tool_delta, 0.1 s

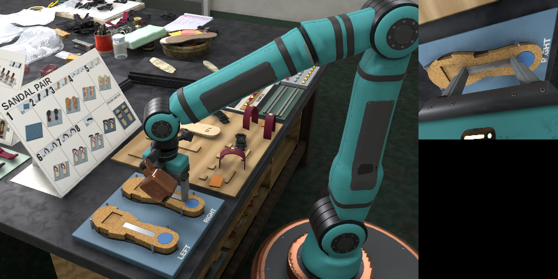R -116 753 888, 1 100 2, 90 0 -44, 87. Camera 805, -1 55 83, 100 1 0

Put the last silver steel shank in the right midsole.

R500500500500500500515
